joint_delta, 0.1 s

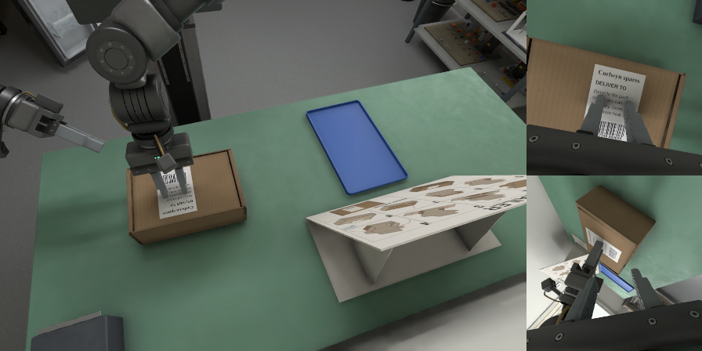R joints 89 58 -100 128 -27 -6 25, 481 -141 167, 32 75 -58, -65 -27 -71, 50. L joints 107 -8 -121 86 -59 1 5, 572 -17 93, 31 0 -95, 1 -100 0, 30. Torso joints 743. Base. Camera 872 77 629, -47 16 -87, 25 97 4

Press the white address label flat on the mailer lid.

R501499500499499500502500 L504502502502497505499501 B500500500
